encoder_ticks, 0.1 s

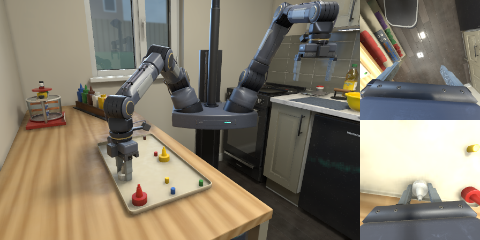R joints 4 66 -32 46 11 65 26, 637 -368 18, 0 0 -100, 73 69 0, 40. L joints 0 10 -1 87 -20 83 1, 431 309 305, 0 0 -100, 0 100 0, 110. Torso joints 582. Base. Camera 1267 -187 395, -96 0 -29, 0 100 0
2092,2802,1682,2576,2171,2788,2343,40,2052,2161,2040,3036,1820,2995,2063,110,582,0,0,2048

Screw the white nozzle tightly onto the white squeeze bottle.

2089,2793,1681,2580,2169,2794,2342,31,2052,2161,2040,3037,1820,2995,2063,110,582,0,0,2048
